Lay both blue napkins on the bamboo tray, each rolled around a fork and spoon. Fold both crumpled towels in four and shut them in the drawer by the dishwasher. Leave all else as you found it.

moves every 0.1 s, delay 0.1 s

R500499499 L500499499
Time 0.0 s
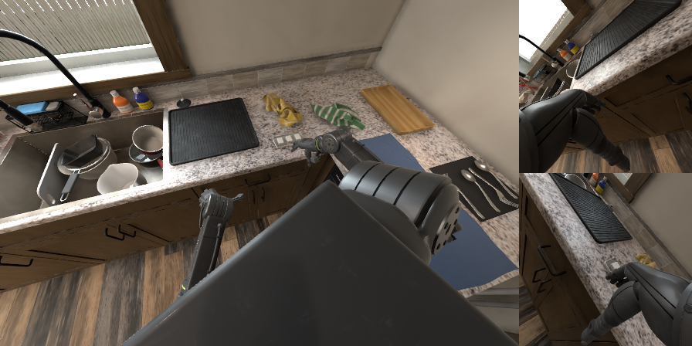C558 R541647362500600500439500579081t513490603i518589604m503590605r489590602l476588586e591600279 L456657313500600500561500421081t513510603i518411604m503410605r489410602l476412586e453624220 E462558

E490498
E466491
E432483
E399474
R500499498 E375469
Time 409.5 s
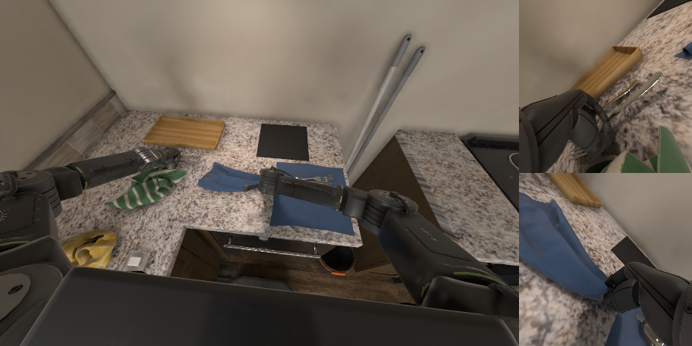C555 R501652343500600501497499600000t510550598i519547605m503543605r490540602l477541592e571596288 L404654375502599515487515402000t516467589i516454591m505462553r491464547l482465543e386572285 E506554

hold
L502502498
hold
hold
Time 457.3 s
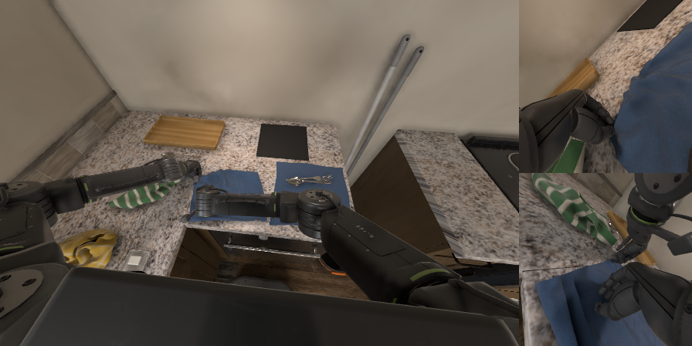C554 R445653325498600504452495588012t512527604i518552605m503552605r489553602l477555592e531596290 L430653356501600503488503401002t512468604i517453605m504453605r490452602l477450592e384575282 E506554

hold
L501504500
L502504501
Rt503496501 L505503503t501503501
L508503505
L510503507
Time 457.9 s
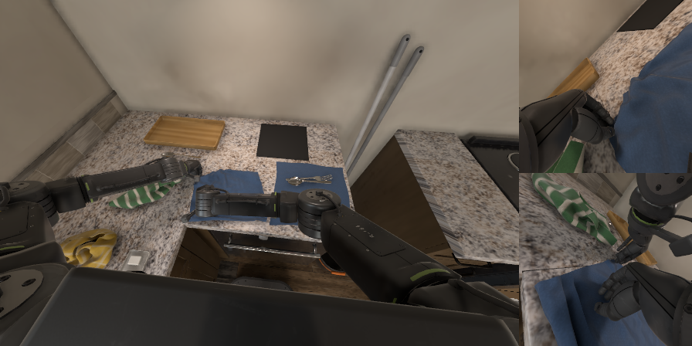C554 R445653325498600504452495588012t512527604i518552605m503552605r489553602l477555592e531596290 L431653356500600503487503401003t511469605i517453605m504453605r490452602l477450592e384575282 E506554

L511503507
L511503507t503501501
L511502507
L510503507t504500500
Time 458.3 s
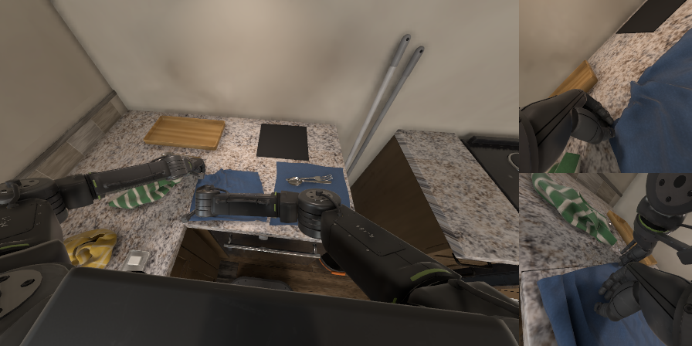C555 R445653325498600504452496588013t512527604i518552605m503552605r489553602l477555592e531596290 L435653359500600503487503401005t511470605i517453605m504452605r490452602l477450592e386576284 E506554

L510503508
L508503508
L507503509t503500500
L506503509
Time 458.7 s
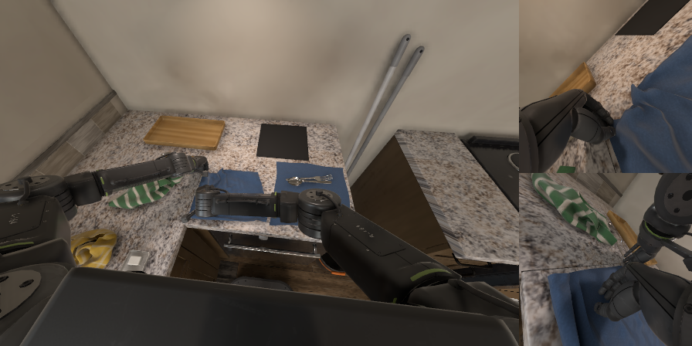C555 R445653325498600504452495588013t512527604i518552605m503552605r489553602l477555592e531596290 L438653361500600503487503401004t513469605i517453605m504452605r490452602l477450592e389577286 E506554

L505503510
Rt503496502 L505503510
L504504510t501499500
L503504510
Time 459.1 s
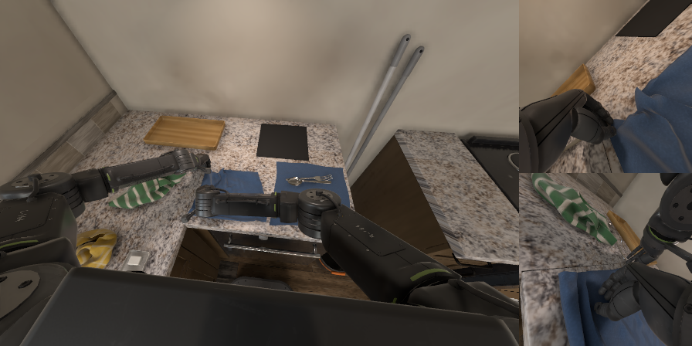C555 R445653325498600504452495588013t512527605i518552605m503552605r489553602l477555592e531596290 L439653365501600503487503401004t514469605i517453605m504452605r490452602l477450592e391578289 E506554

L503504510
L503504511t500498500
Rt503495501 L503504512
L503504513t500496499
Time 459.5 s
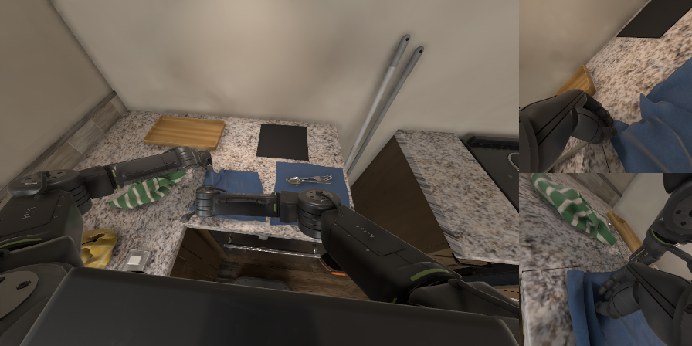C554 R445653325498600504452495588012t513528605i518552605m503552605r489553602l477555592e531596291 L440653368501600503487503401007t514472605i517453605m504452605r490452602l477450592e393578291 E506554

Rt503494501 L503505513t500494498
L502504513t500492498
Rt503493501 L502504513t500489497
L501504513t500487497
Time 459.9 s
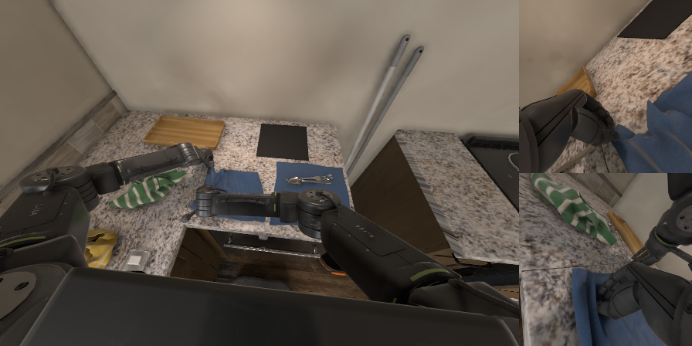C554 R445653325498600504452495588010t513529604i518552605m503552605r489553602l477555592e531596291 L441653372501600502487502401011t513476606i517453605m504452605r490452602l477450592e395579294 E506554

Rt503491501 L501504513t500485496
Rt503489502 L501504511t499483496
Rt502488502 L501504510t499481495
R501505498t501488502 L500504507t499479494
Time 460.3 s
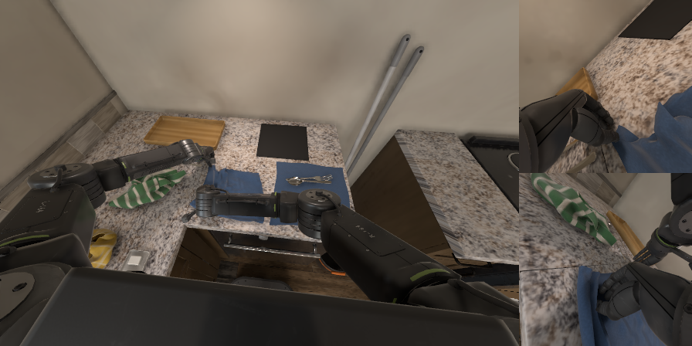C554 R445653325498600505452495588011t514530603i518555606m503552605r489553602l477555592e531596290 L442653375501600502487502401013t513478606i517453605m504452605r490452602l477450592e398579296 E506554

R501506498t501487502i500497499 Lt500476493
Rt500492502r500498500l500498500 Lt500494498
R501505498t499502500i500496499m500499500r500494500l500494500 Lt501504502
R501505498500500500500t500511497i500493498m500497499 Lt501506502
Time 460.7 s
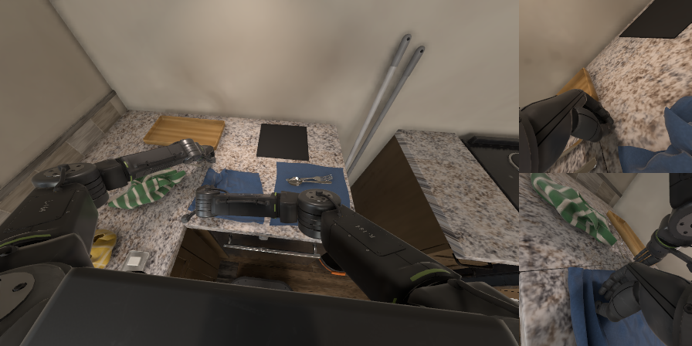C555 R445653325498600504452495588011t514528603i518552605m503552605r489552602l477554592e531596290 L442654376501600503487503401000t512462602i517454605m504453605r490452602l477450592e399579296 E506554

Rt501518493i499490496m500494498 Lt501506502
Rt502515494i499492497
Rt501506498i500497499m500499500r500499500l500499500 Lt501505501i501498500
R502504499t501499501i500500501m500501501l500499500 Lt500505501
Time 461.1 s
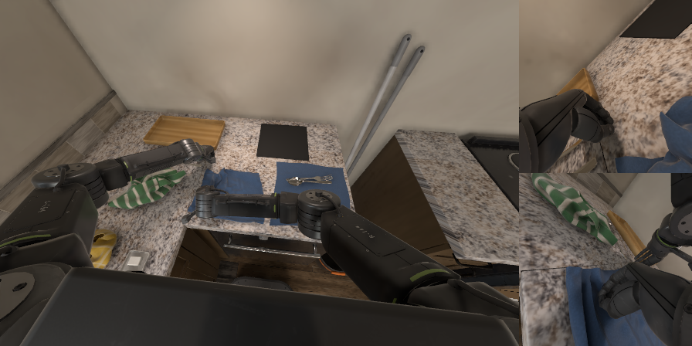C555 R445654324497600504452495588000t513539600i517545603m503546603r489547602l477549592e531596289 L442654376501600503488503401000t513465604i517454605m504453605r490452602l477450592e399579295 E506554

Rt501497502i500501501r500499500l500498500 Lt500506501
R502505499t501496502r500498500
Rt500496502i500502502m500502502 Lt500506502i499501500
Rt500495502i500503502l500499500 Lt500502501
Rt500494503 Lt501495498i499503499m500502499
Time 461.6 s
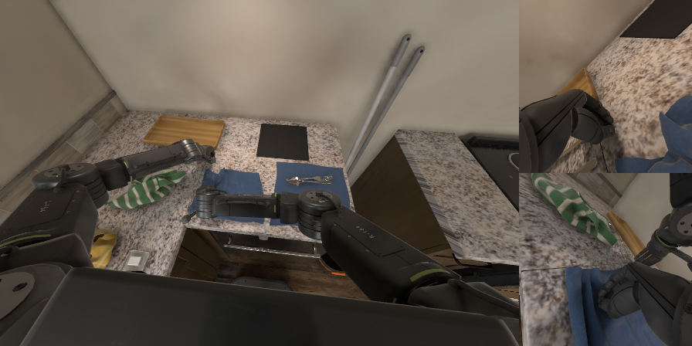C555 R445654325497600505452495588000t513536602i517545603m503547604r489545602l477547592e532596289 L442654376501600503488503401002t513467604i518452605m504453605r490452602l477450592e399579296 E506554

Rt500495502r500499500l500499500 Lt500503501i500501500m500501500
hold
R501503499m500501501 L501499500t500507502i500497501m500498501r500499500l500499500
R501493499t500493502i501504501m500503501r500502500l500502500e502502498 L501491499t500507502
R502481499t500491502i501506501m500505501r500507500l500505500e504502499 L501482498t500510501i500495500m500496500r500497500l500497500
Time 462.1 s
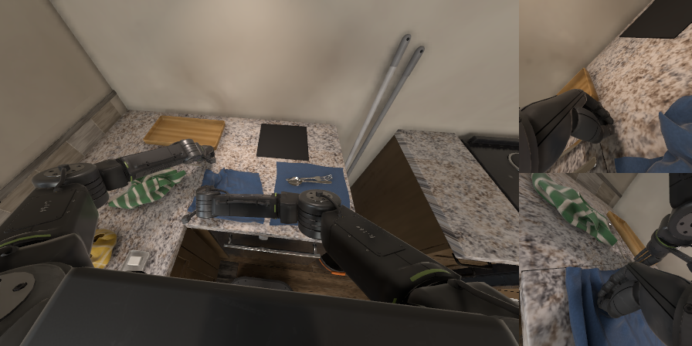C555 R445654325497600505452495588000t512536602i517545604m503547604r489544602l477546592e531596290 L442654376501600503488503401000t513466604i517454605m504454605r490452602l477450592e399579296 E506554

R502471499t500489502i500509501m500507501r500509500l500508500 L501475496m500496500r500496500l500497500
R504468499t500495501i500504501m500503501l500505500 L501474494t500502500i500498500m500497500r500497500
R509475501500502500500t500493500i500507500m500506500r500509500l499509500 L502480492t500503500i500495500m500495500r500495500l500495500
R514483505500503500500t500498500i500502500m500502500r500504500l500505500 L501487491499501501500t500501500i500496500
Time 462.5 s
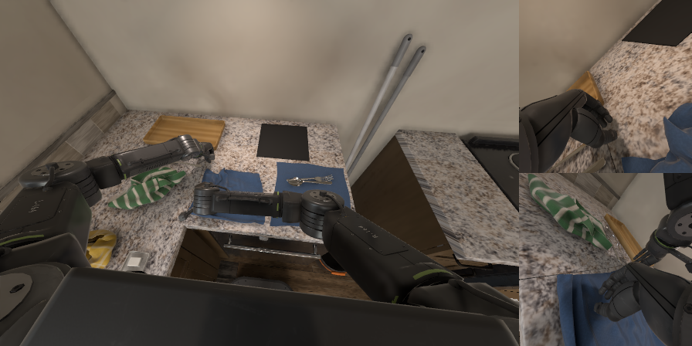C555 R446647324497600504452495588015t512525605i518553605m503553605r489552602l477552592e534596289 L442647375501600503488503401013t513475605i517449605m504449605r490449602l477447592e397576294 E506554

R521490511500506500500t500494500i500507500m500507500r500507500l501508500 L501493490499502501500t500506500i500493500m500493500r500493500l500493500
R527494515500507500500t500498500i500502500m500502500r500502500l501503500 L501495489499503501500t500502500i500498500m500498500r500498500l500498500
R532495518500509500500t500494500i500506500m500506500r500506500l500507500 L501496487500503500500t500506500i500494500m500494500r500494500l500494500
R536496519501510500500t500498500i500501500m500501500r500502500l500502500 L502497485500503500500t500502500i500498500m500498500r500498500l500498500
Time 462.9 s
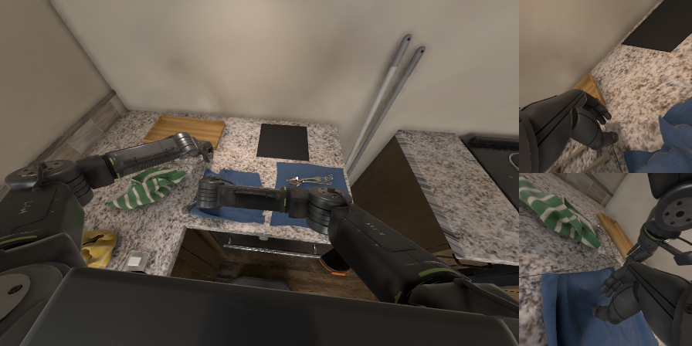C555 R452642327498600504457495590025t512521605i518559605m503559605r489559602l477560592e538596291 L442644372500600502486502401023t513478605i517443605m504443605r490443602l477441592e394574293 E506554

R538497520501511500500t500495500i500505500m500505500r500505500l500505499 L502498484500503500500t500507500i500493500m500493500r500493500l500493500
R539498521500512500500e523497504 L502498484499503500500t500502500i500499500m500498500r500498500l500498500
R539499523500513500500l500503500 L502499484499503500500t500504500i500496500m500496500r500496500l500496500
R540501524500514499500 L502500483499503500500
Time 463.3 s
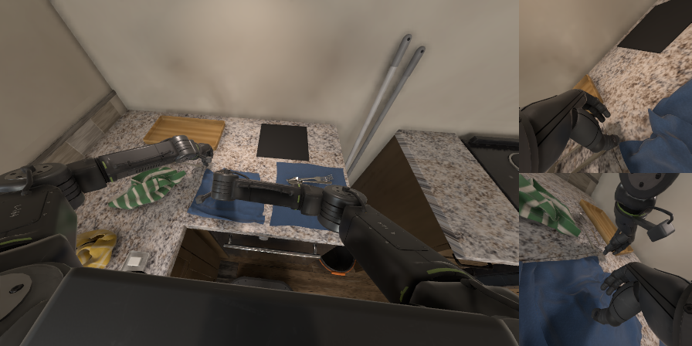C555 R463641334498600505468495595034t512516604i518563605m503563605r489563602l477565592e546596292 L442643368500600502482502402033t512483605i518438605m503438605r489437602l477436592e391574290 E506554

R542504526499515499500 L501502481499503500500
R543507527498517499500 L502503479500503500500
R543509527498517500500 L501504479500503500500
R540510526498517500500 L502505480500503500500
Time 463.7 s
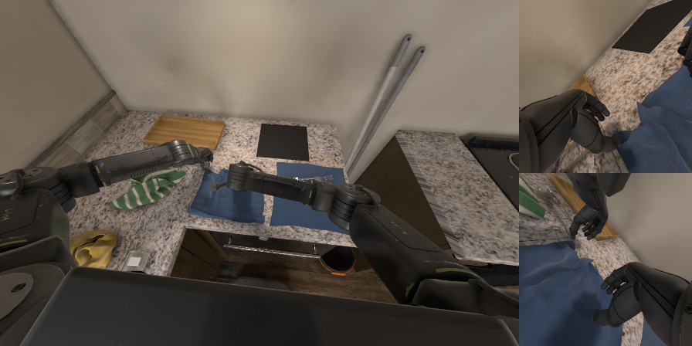C555 R477642343499600504485496599036t512515604i518564605m503564605r489564602l477566592e553595292 L442644362500600502479502402036t512485605i518436605m503436605r489436602l477434592e389573287 E506554

R533509521499514500500 L501504484
R525507515499511500500 L501503488499502500500
R514504508 L501502493
hold
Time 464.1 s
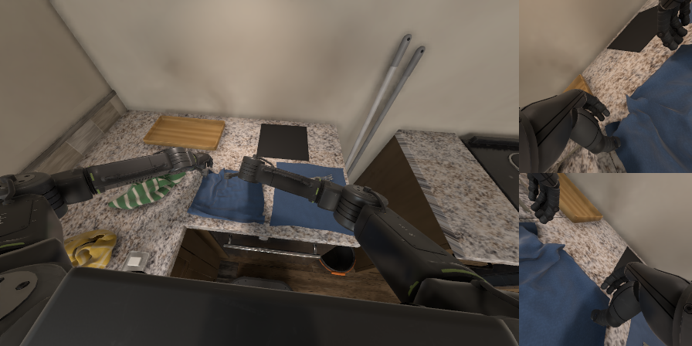C555 R488646351500600502502498600036t512515604i518564605m503564605r489564602l477566592e556596292 L443645357500600502476502403036t512485605i518436605m503436605r489436602l477434592e386574284 E506554

hold
hold
R501500499
R502501499e499497503 L500501498
R502503499 L498503498
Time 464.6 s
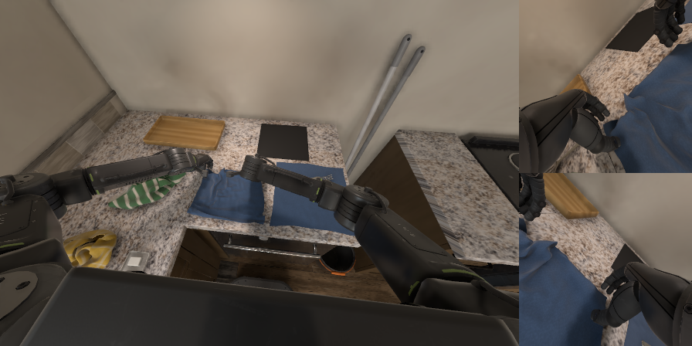C555 R490646352500600502504499600036t512515604i518564605m503564605r489564602l477566592e557596291 L443646356500600501476501403036t512485605i518436605m503436605r489436602l477434592e386574284 E506554

R503505499 L497506498
R503508499 L497508499
R503510499 L498510499
R502511499 L499511499
